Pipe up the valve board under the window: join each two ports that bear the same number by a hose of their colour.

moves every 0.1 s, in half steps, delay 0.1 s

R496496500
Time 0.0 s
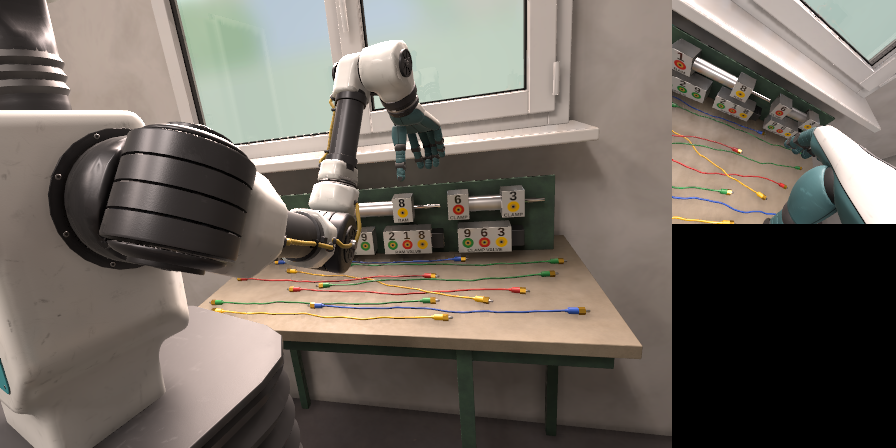C516 R534534449500600500554500584096t515488623i521606624m504606625r487607622l472604602e487547397

Rm500498500
Ri498500500m500481499r500489501l500498501
Ri496500500m500456485r500458494l502476507
Ri495500500m502445462r502437467l506446496
Rm502460457r503450448l507440468
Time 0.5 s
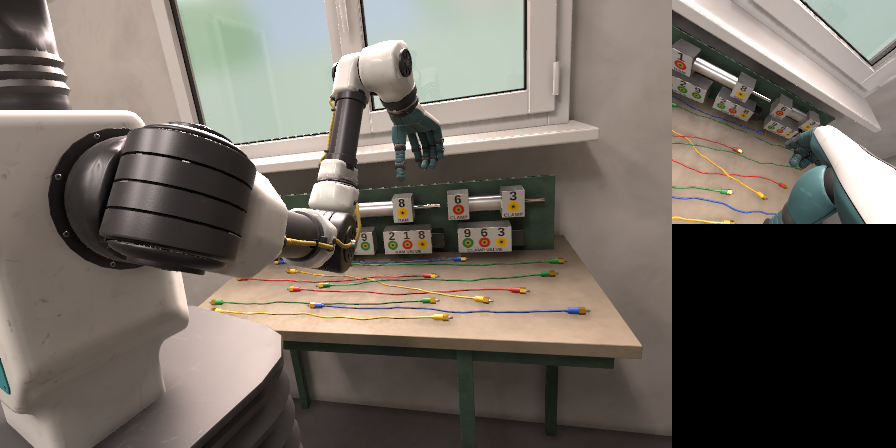C516 R534534449500600500554500584091t515488623i519605624m504583622r487589622l472597606e487547397

Ri498500500m502483470l505463455
Rr501497480l501490465
Rm500499494l500500486
Rm500500495r500501495l500501494
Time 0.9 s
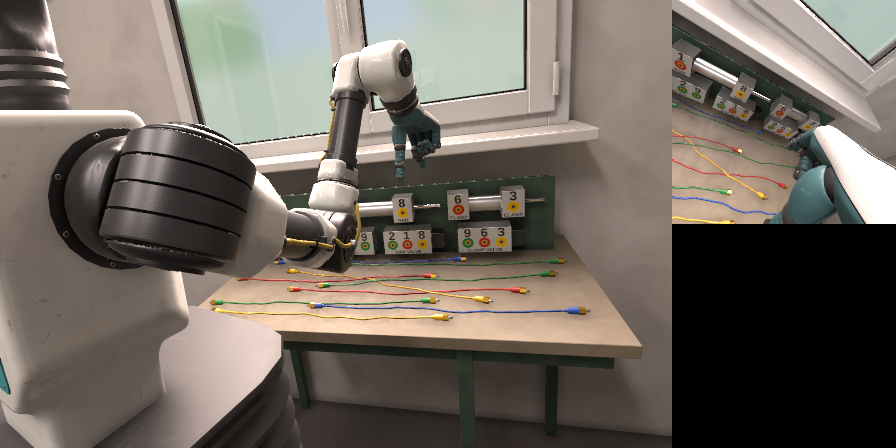C516 R534534449500600500554500584071t515488623i515605624m506543579r490539571l479538566e487547397

R498490498
R496474498r500500498e502478496
R496454498r500500499e500458494
R496438498502500498500e500442492
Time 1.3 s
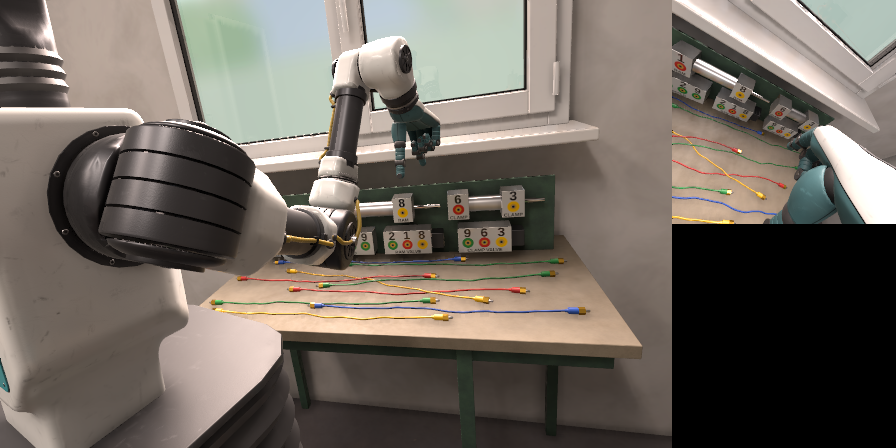C516 R534531449500600500554500584072t515488623i515606624m506543574r490540567l479539560e487546397

R496442498e502444492
R498452500500500500500e500450492
R500464502e498458490
Re497472488
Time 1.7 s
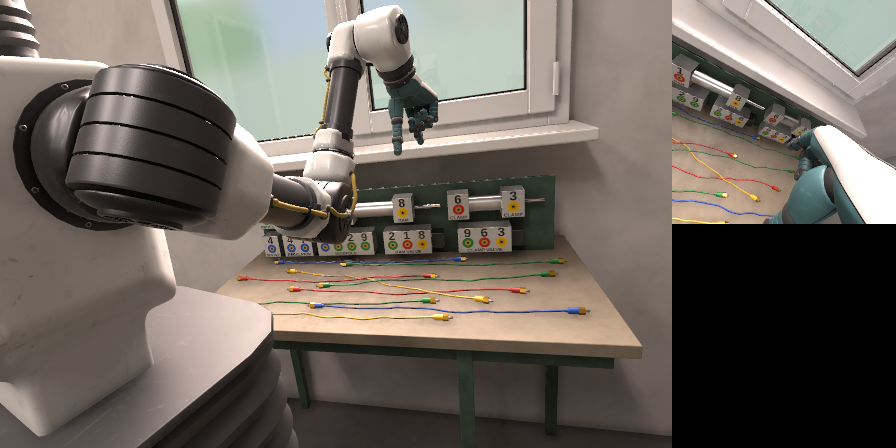C516 R534521449500600501554499584072t515488623i515606624m506543574r490540566l479539560e487535396

R498494500
hold
hold
hold
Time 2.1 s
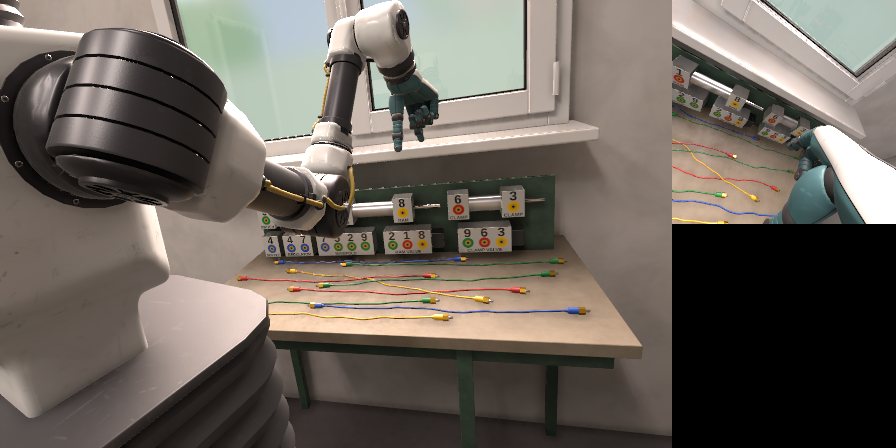C516 R534520449500600500554500584072t515488623i515606624m506543574r490540566l479539560e486532394

hold
R514518491500510504500t500508502i500493502
R535542482502522508500t500512501i500489501
R557572468501534512500t500512501i500487501
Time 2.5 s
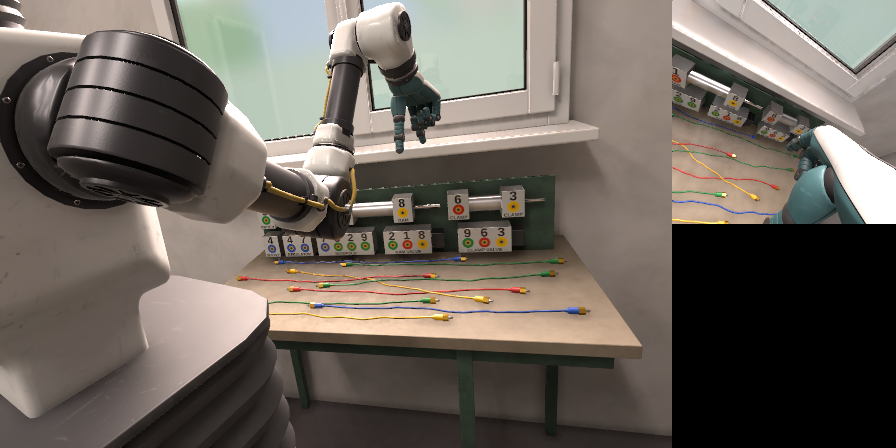C516 R536522448498600500557501582065t515492624i515601625m506543574r490540566l479539560e487532394

R568584457503540512500t500510498i500488495
R572592449503544512500t500509493i500488487
R571592443504544510500t500512485i500488483
R567590439504544510500t501510485i501490488
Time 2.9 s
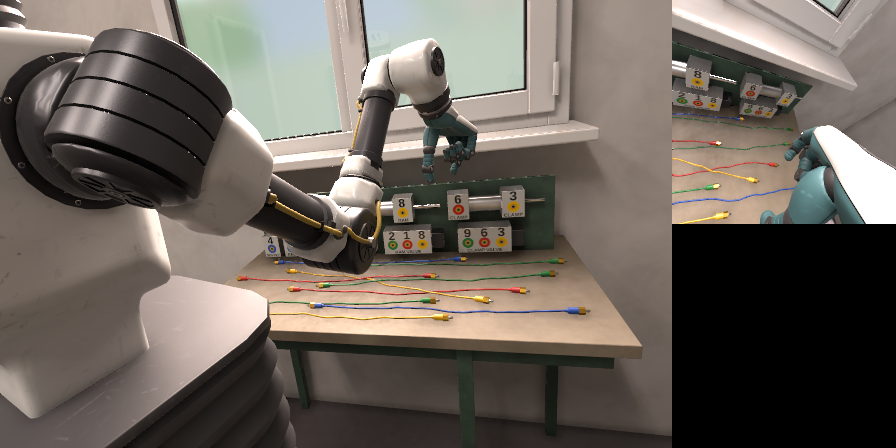C516 R549539440490599504577505564040t515507620i516582616m506543574r490540566l479539560e494543385

R565586433504544508500t501511489i501490495
R565582429504544506500t501512495i501490499
R566582421504544504500i501495500
R562578417504544502500t500503500i500497500
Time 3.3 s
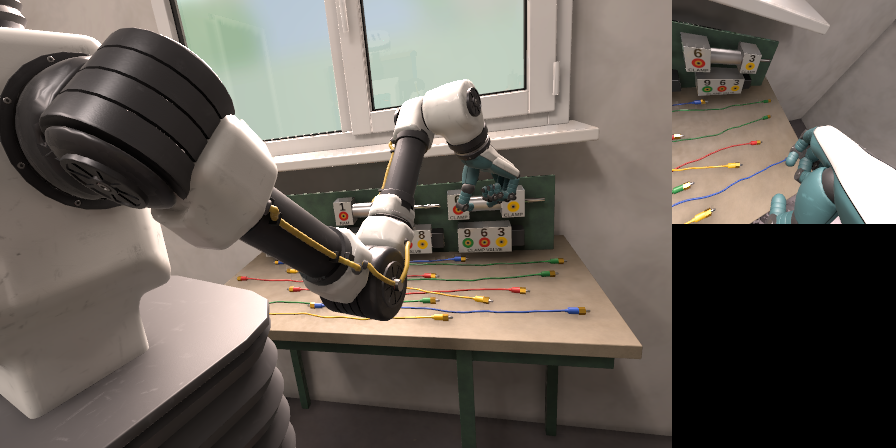C516 R561555429487599509590508542022t517520607i517571608m506543574r490540566l479539560e501554370

R558572412504542500500t500499500i500499500
R556568408506542500500t500499500
R556566402506542498500t500499499i500499499
R555560398506542496500t500504499i501495498m500500499r500500499l500500499
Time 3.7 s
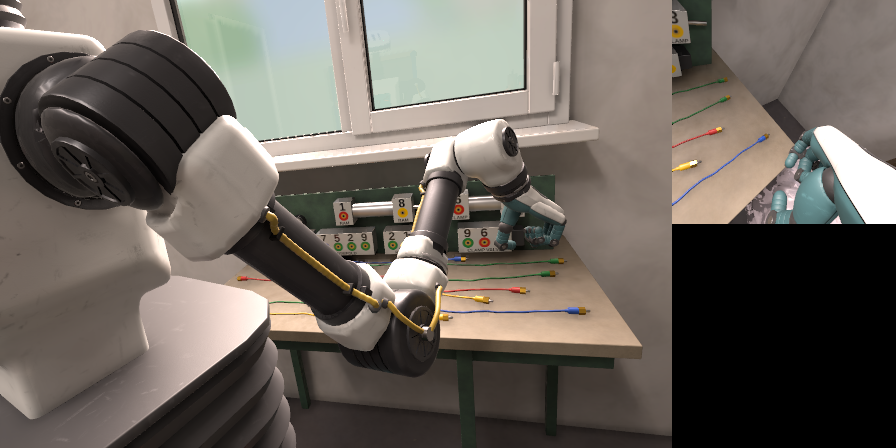C516 R575572410489598517599509511017t517523607i517568608m506543574r490540566l479539560e506562352

R553554396506542494500t500503500i500499500m500501500r499500500l501500500
R551548392508540494500t501505499i501496499m500500499r500500499l500500499
R549540388508540492500t500501500i499502501m500500501r500500501l500500501
R547534384510540490500
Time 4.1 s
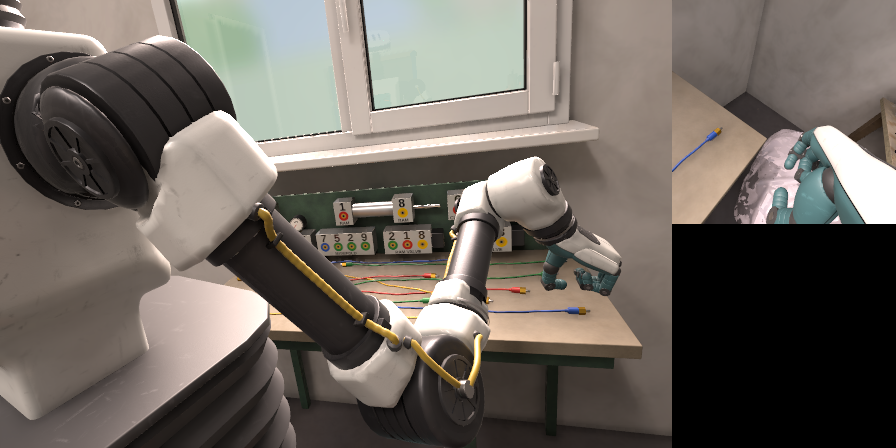C516 R586583390498597524598506484012t517527606i518565607m506543573r490540566l479539559e510565330

R545526382511540488500
R545518380513540489500i500501500
R541510384515538487500t500499500
R534502401515532489500
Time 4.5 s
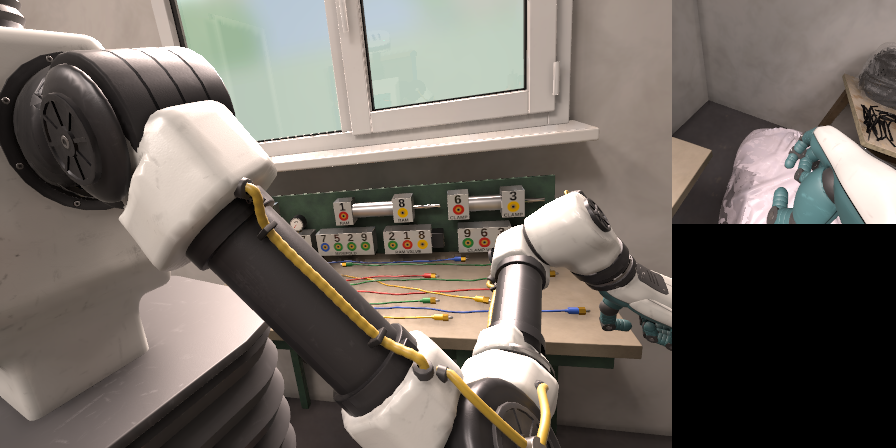C516 R596588367512595530591501458013t517527606i517567608m506543574r490540567l478539560e515560305

R523496427512524491500
R512492460
R503496486
R500496500500502500500
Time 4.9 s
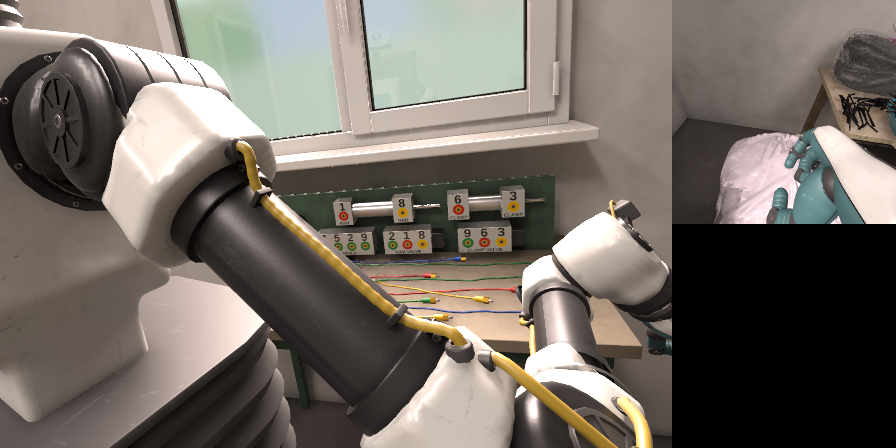C516 R601588354522591534584500446014t517526606i517568608m506543574r490540567l478539560e519548287

R498498500
hold
R498498500
hold
B500500501
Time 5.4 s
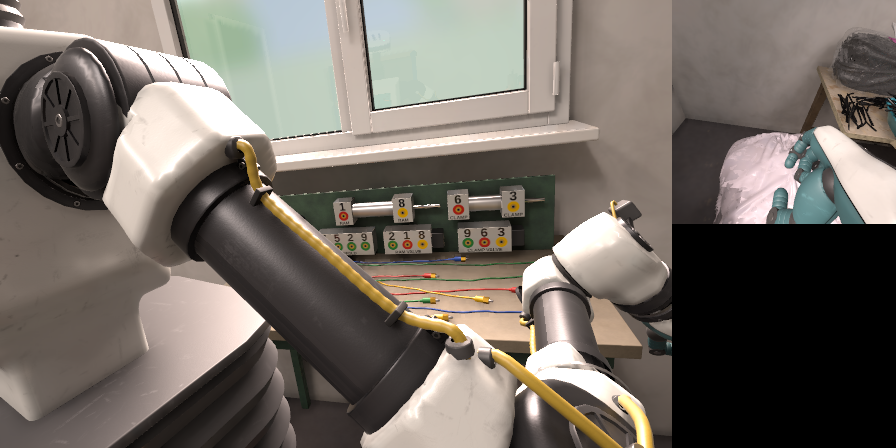C516 R601588354522592534584500446014t517526606i517568608m506543574r490540567l478539560e519547287

B502502508
B505506522
B509510538
B512514552
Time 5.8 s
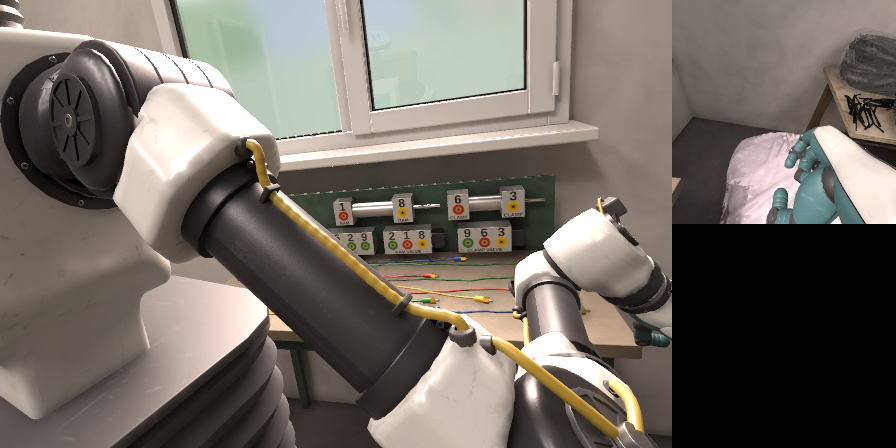C516 R600589359521591535585500448014t517526606i517568608m506543574r490540567l478539560e520547291

B515517563
B517519570
B517520573
B517520573
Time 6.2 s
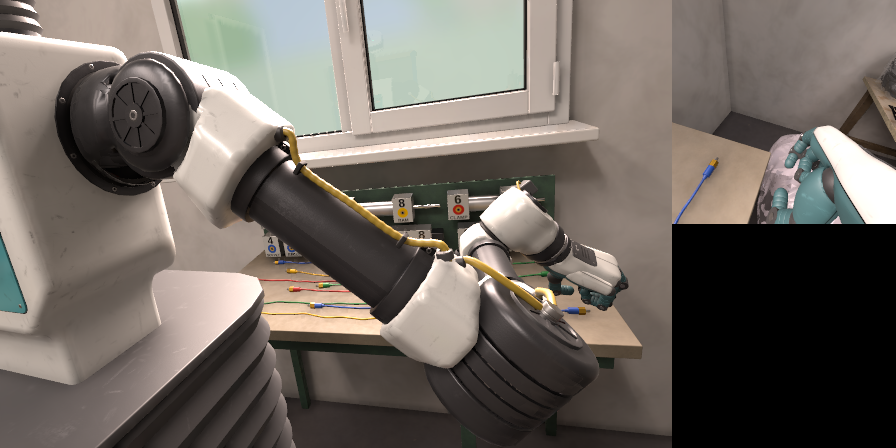C516 R590588405513592538594500466014t517526606i517568608m506543574r490540567l478539560e525548316

B515519567
B514517561
B511513549
B508509534
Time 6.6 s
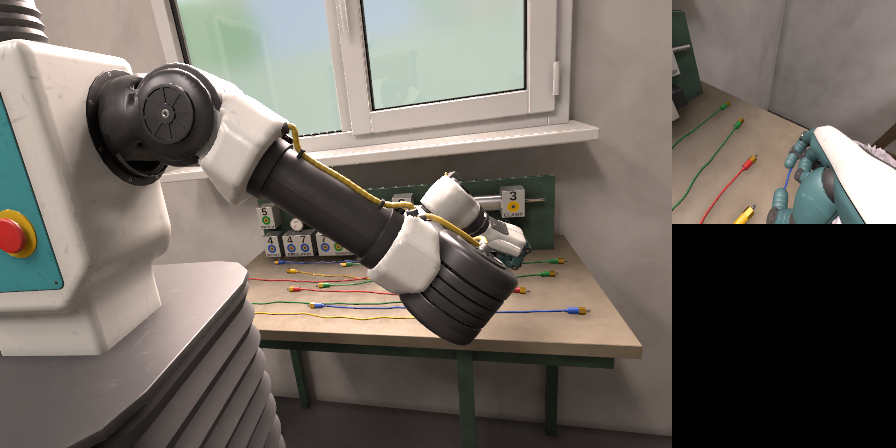C516 R572589444506592540599500484014t517526606i517568608m506543574r490540567l478539560e525548347

B504504518
hold
hold
hold
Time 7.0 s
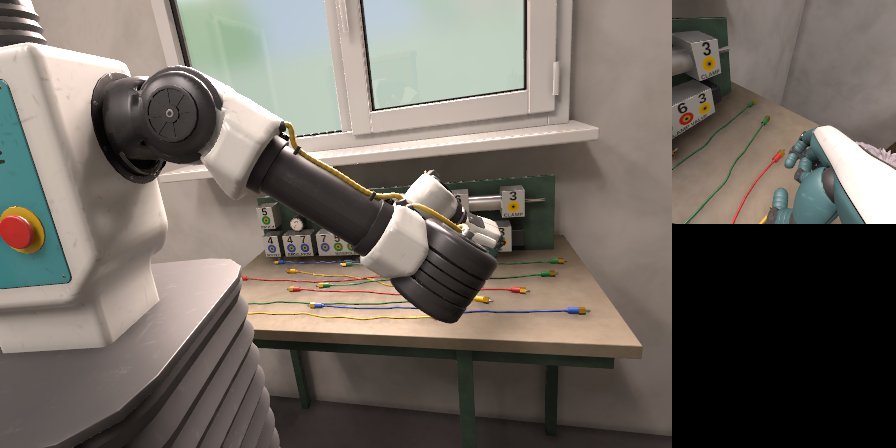C516 R566589454504592540599500489014t517526606i517568608m506543574r490540567l478539560e524547356

hold
hold
hold
hold
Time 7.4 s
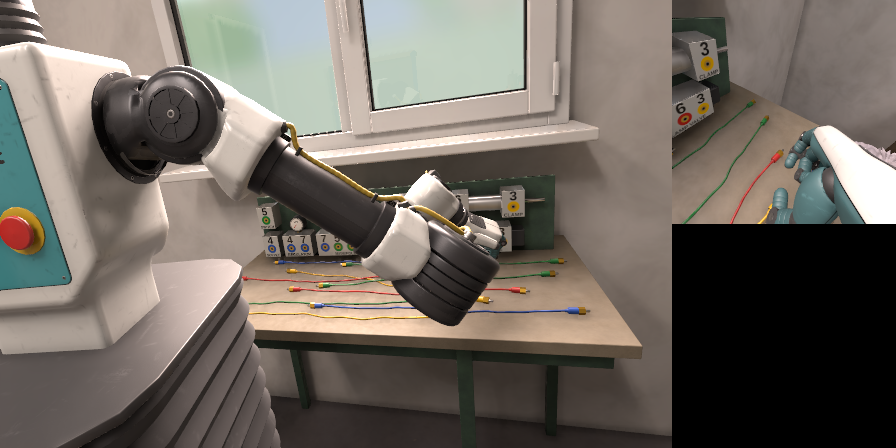C516 R567588453504592540599500489014t517526606i517568608m506543574r490540567l478539560e524548356

hold
R518500497502514500500
R538506494506528500500
R554514490510544502500
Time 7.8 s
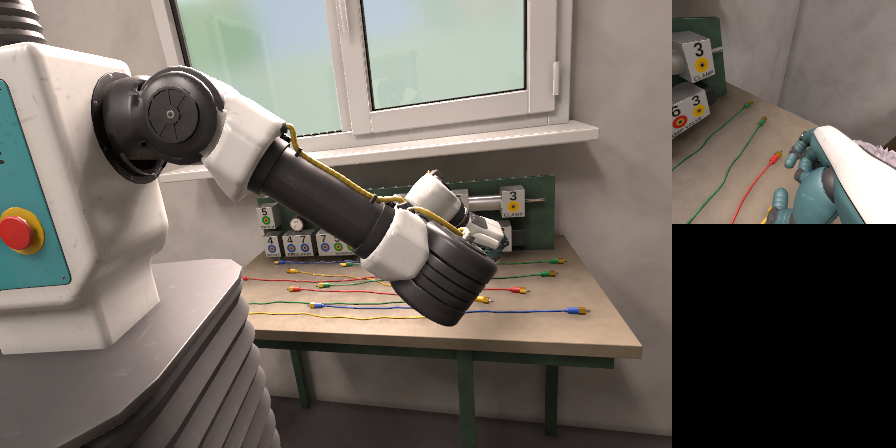C516 R569589453506591540599500484014t517526606i517568608m506543574r490540567l478539560e524548357

R561520487510554502500
R557524484510562502500
R547530484510562502500
R533534485508562502500
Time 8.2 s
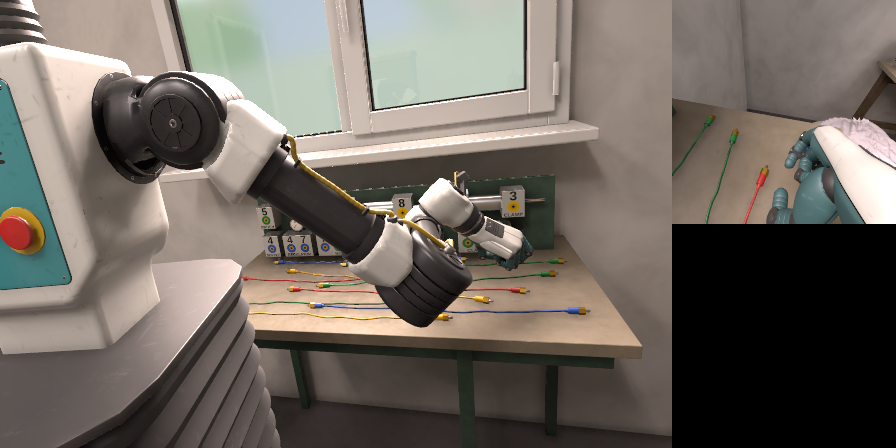C516 R581593450520589542586505450014t517526606i517568608m506543574r490540567l478539560e519553366

R521536487506562504500
R502538492504562504500
R488538497502562504500
R466538509498562504500
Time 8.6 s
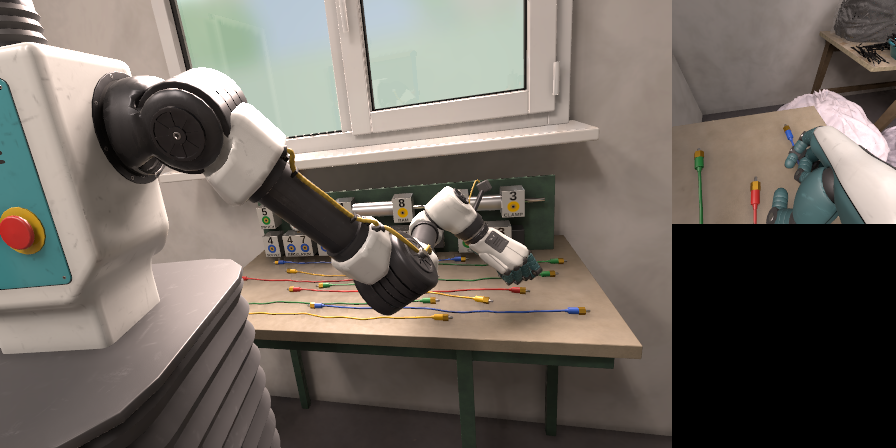C516 R585601448533588534558510419014t517526606i517568608m506543574r490540567l478539560e512558381

R447532518494562502500
R423522531490560500500
R408508538488554497500
R412494536488542497500
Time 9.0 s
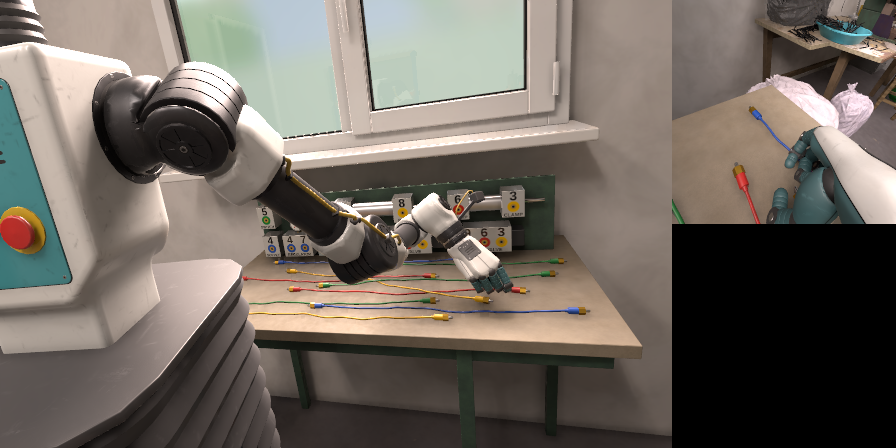C516 R574608452543589515521506402014t517526606i517568608m506543574r490540567l478539560e502556403

R431486527488528497500
R463488512492514498500
R486492503
hold
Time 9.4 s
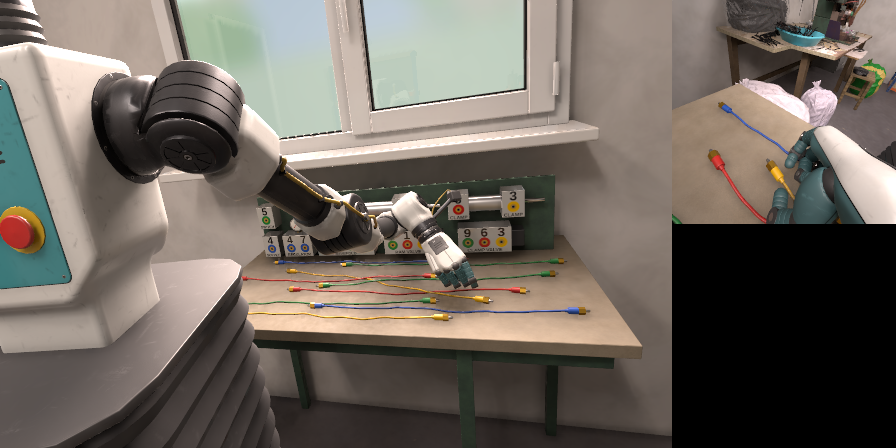C516 R563607456546589501504499400014t517526606i517568608m506543574r490540567l478539560e494548418

hold
hold
hold
R496494496
R494492496
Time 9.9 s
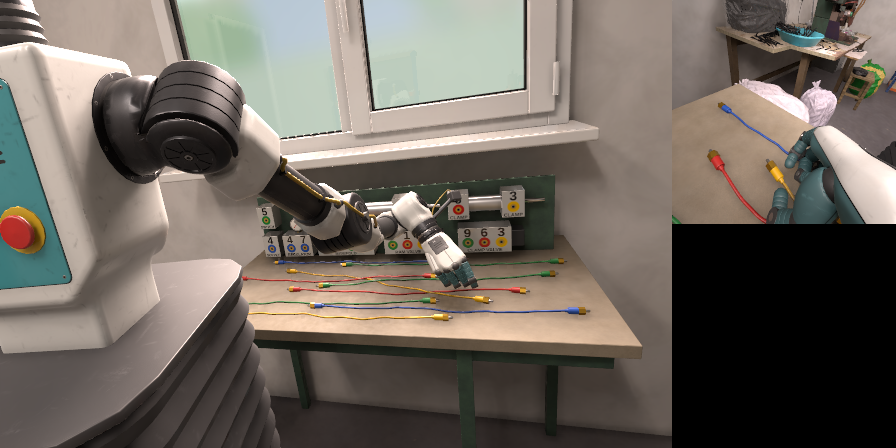C516 R563607456546589501504500400014t517526606i517568608m506543574r490540567l478539560e494548419

hold
hold
hold
R479498511500496500500
R459502526500490500500
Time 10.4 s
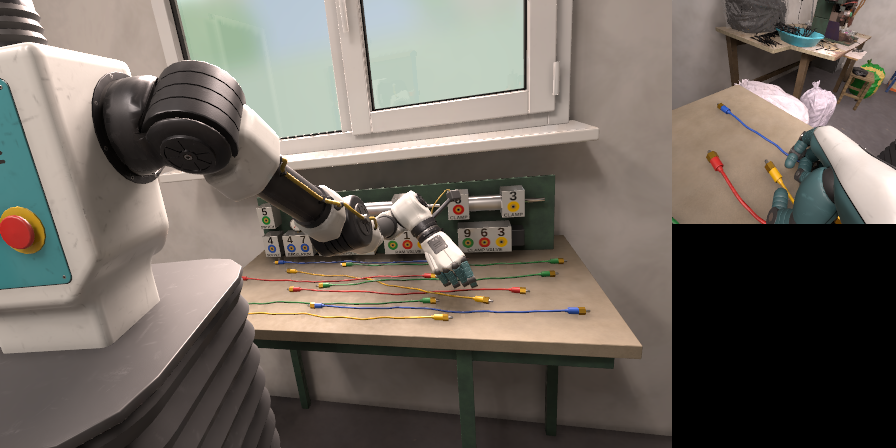C516 R563606456546589501504500400014t517526606i517568608m506543574r490540567l478539560e493549418

R436504541500486500500
R424504549500484500500
R416502552500482500500
R416500550502482500500
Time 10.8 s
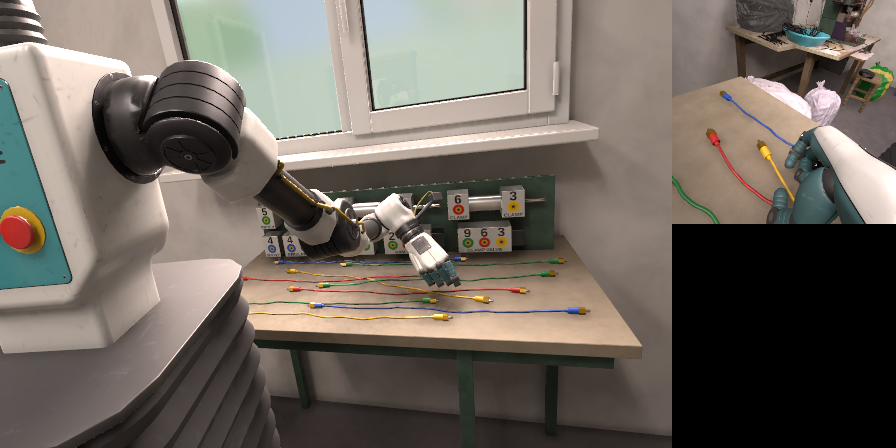C516 R555607462545589504510499401014t517526606i517568608m506543574r490540567l478539560e487551420

R428498541502484500500
R447496530502488500500
R471496515
hold
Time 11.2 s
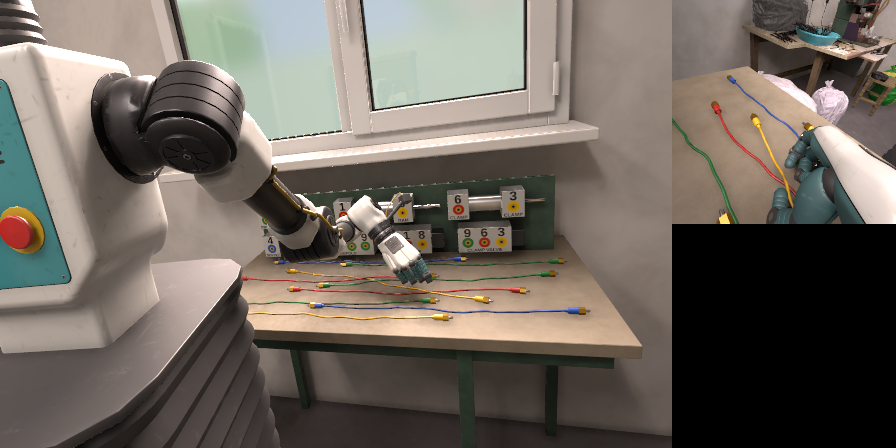C516 R539608472544589510522500403014t517526606i517568608m506543574r490540567l478539560e478553422

hold
hold
B500500499
B503496489
B509491471
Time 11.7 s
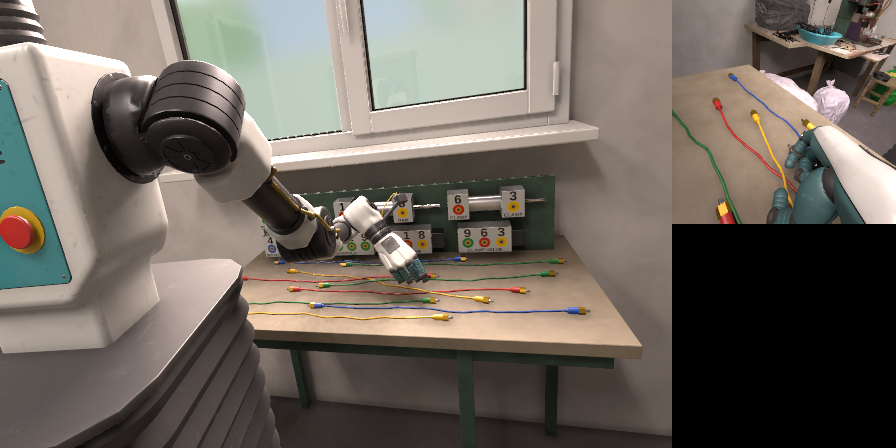C516 R538608473544589511523500403014t517526606i517568608m506543574r490540567l478539560e477552422

B514485455
B516482447
B515483450
B511488464
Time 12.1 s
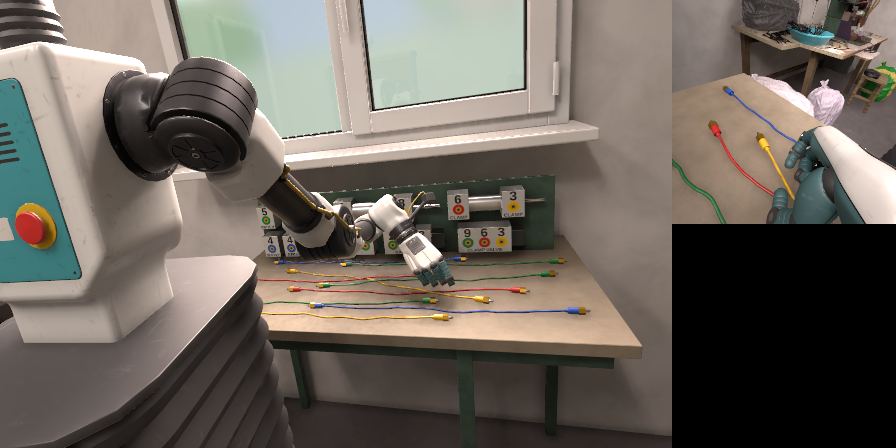C516 R555608462545589506512500401014t517526606i517568608m506543574r490540567l478539560e490552419

B505495483
hold
hold
hold
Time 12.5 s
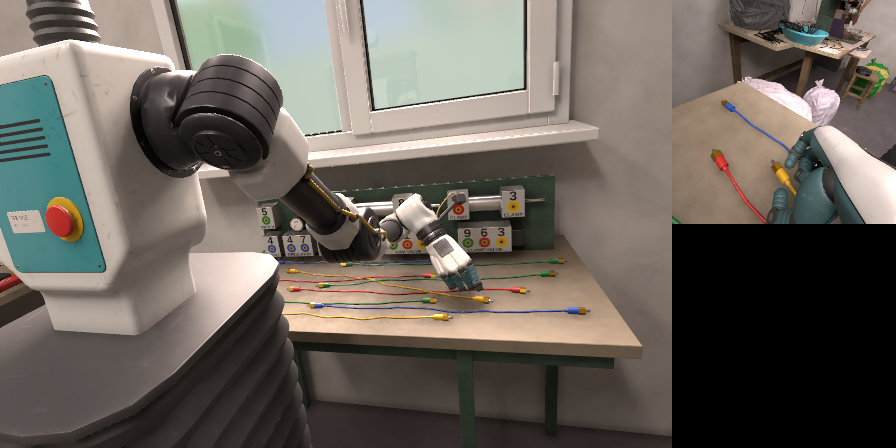C516 R565608455545589503505500400014t517526606i517568608m506543574r490540567l478539560e496553416

hold
hold
R500498498
hold
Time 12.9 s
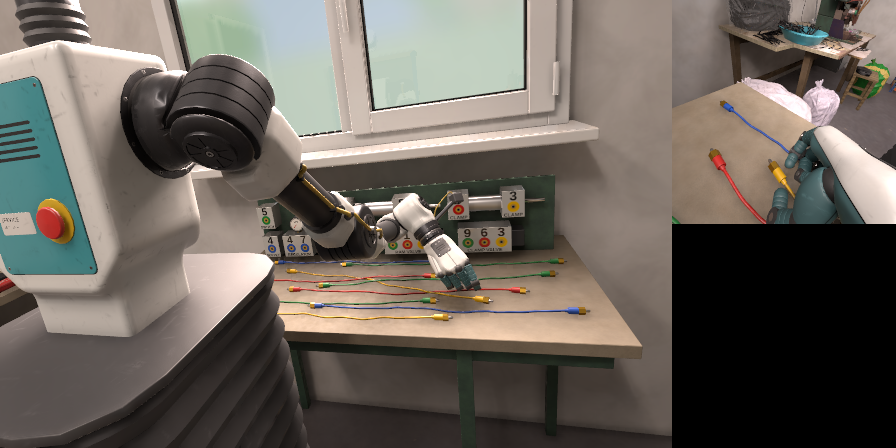C516 R565608456545589503506500400014t517526606i517568608m506543574r490540567l478539560e496552416

hold
hold
hold
R502506490t500499500i500501500
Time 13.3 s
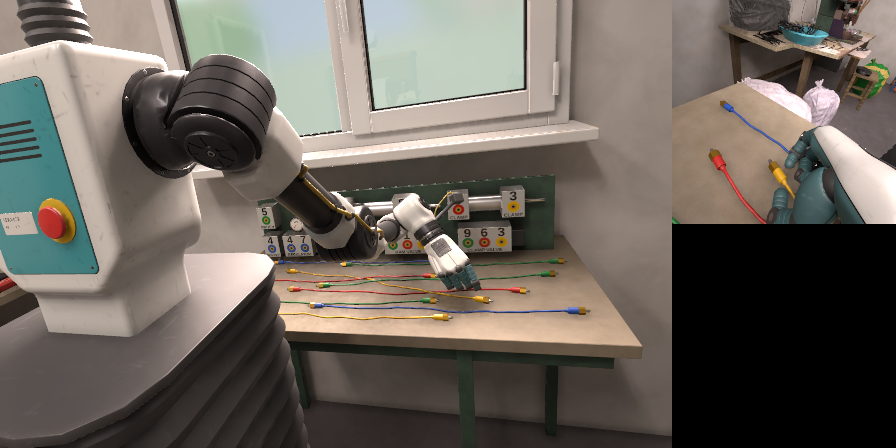C516 R564608455545589503506500400014t517526606i517568608m506543574r490540567l478539560e496553416

R507514482
R511524474i500501500
R513528477
R509530480
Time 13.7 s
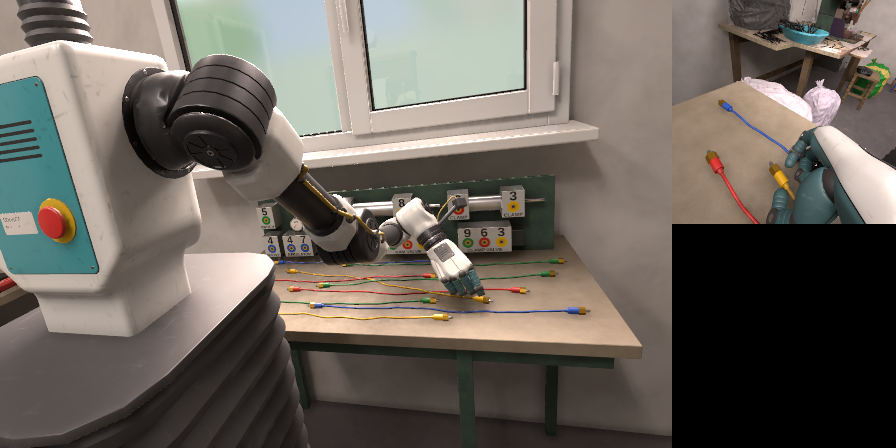C516 R566611453545589503506500400015t517525606i517568608m506543574r490540567l478539560e497554414

R503528488
R498518496
R498510500
R498502500
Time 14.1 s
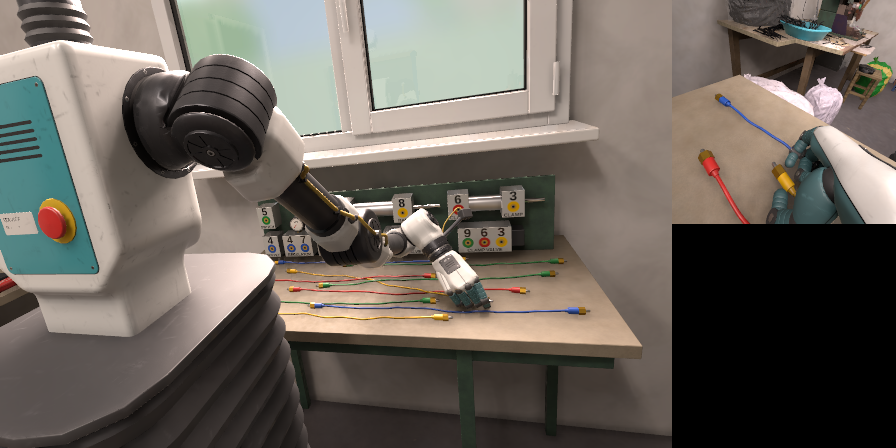C516 R567617450545589503506500400016t517525606i517569608m506543574r490540567l478539560e498554414

Rt500499501
R496500498498500500500
Ri499501500
hold
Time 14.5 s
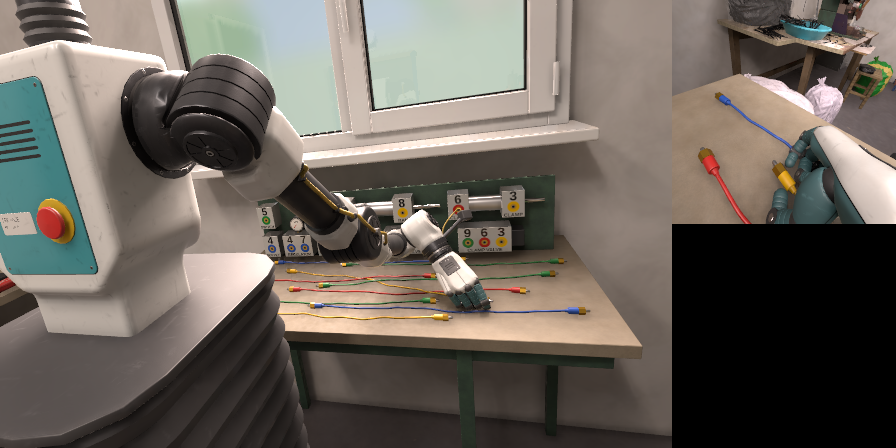C516 R567617450545589503506500400015t517525606i517569607m506543574r490540567l478539560e498553415

R498500498500500500500t500498501
Rt500504501i500496501
hold
Ri500495500
Ri501495500
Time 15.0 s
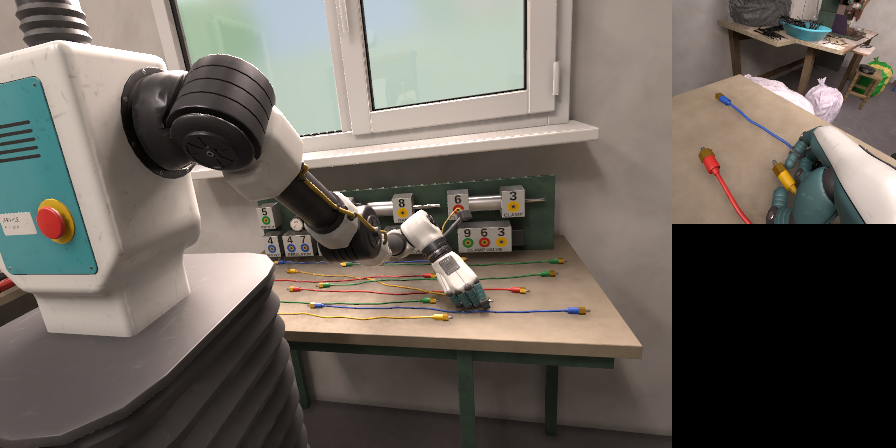C516 R567617451546589502506500400012t518528606i517567608m506543574r490540567l478539560e498553415

Rt500502500i501495500
Rt499498500i500495500
Rt499497500i500495500
Rt500503499i501496498r500500499l501500499
